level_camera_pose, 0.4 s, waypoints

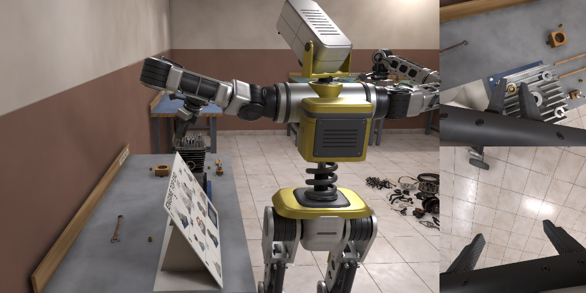R 653 290 1390, 0 100 1, -52 -1 86, 100. L -154 374 1273, -38 90 20, 46 0 89, 22. Base. Camera 1431, 0 32 95, 100 0 0
R663572597500600501448499586100 L462593568462590520546500589022 B500500500

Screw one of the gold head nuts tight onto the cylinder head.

R663573597500600500449500586100 L462594568468594507519500598027
